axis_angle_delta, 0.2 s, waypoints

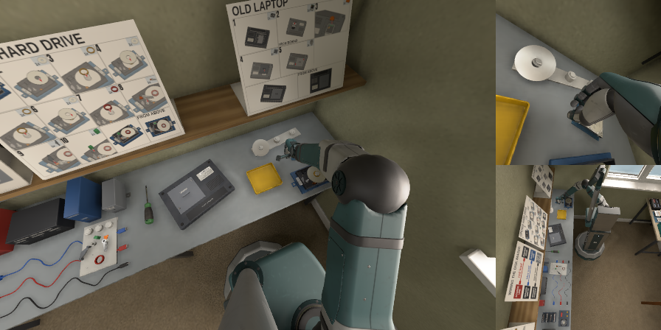R 320 573 75, 2 2 -100, 42 91 3, 5, tips 15 34 125, 21 57 126, 4 51 126. Base. Head 68 62. Camera -36 233 801, 18 43 -88, 93 -38 0

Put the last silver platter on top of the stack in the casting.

position: -0.7 0.7 0.1; rotation: -0.64 0.30 0.71 0.3; gripper: 5.5; thumb: 0.0 -2.6 0.0; index: 0.0 2.7 0.0; middle: 0.0 3.2 0.0
base: 0.0 0.0 0.0
head: -0.1 0.0
